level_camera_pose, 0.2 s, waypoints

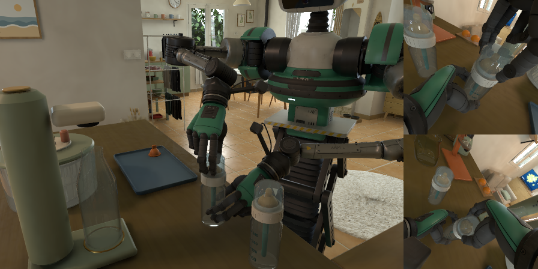R 24 274 586, 0 100 -2, -34 -2 -94, 46, tips 14 12 124, 24 73 125, 6 72 124, -10 43 56, -22 42 51. L 32 380 589, -76 61 21, 24 -4 97, 53, tips 15 -14 124, 24 -81 125, 6 -81 125, -10 -43 56, -22 -42 51. Base. Camera 429, 0 32 95, 100 1 0
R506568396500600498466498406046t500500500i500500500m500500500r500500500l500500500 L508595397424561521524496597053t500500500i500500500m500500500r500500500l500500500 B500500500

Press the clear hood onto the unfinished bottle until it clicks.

R506570397500600500466500406031t504539490i498483497m500484496r500499500l501499500 L508595397424561522524495597038t502465491i499518497m500517495l501500500
